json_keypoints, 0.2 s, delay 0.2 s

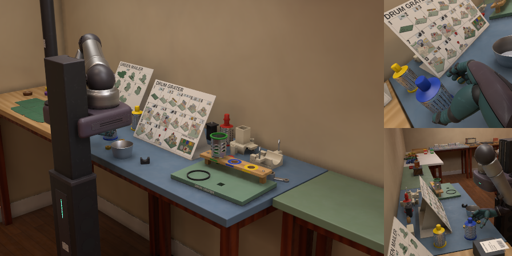R 261 280 956, 80 35 -49, 40 -92 0, 81, tips 15 -2 125, 22 95 126, 4 95 125, -13 95 122, -27 96 106. Base. Camera -1103 -1706 1759, 66 68 -32, 72 -70 0
{"arm": {"points": [165.0, 237.8, 1015.2, 240.2, 326.2, 956.0, 281.1, 233.4, 956.2], "thumb": [15.1, -1.6, 124.6], "index": [21.6, 94.9, 125.6], "middle": [4.2, 94.6, 125.3], "ring": [-12.6, 94.9, 121.5], "little": [-27.3, 95.7, 106.4]}, "base": [0.0, 0.0, 0.000]}

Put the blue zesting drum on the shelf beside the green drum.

{"arm": {"points": [168.9, 241.8, 1009.1, 242.5, 331.0, 949.1, 284.5, 238.7, 949.1], "thumb": [15.6, -1.8, 124.7], "index": [21.5, 95.0, 125.6], "middle": [4.3, 94.7, 125.3], "ring": [-12.5, 95.1, 121.5], "little": [-27.2, 95.8, 106.4]}}
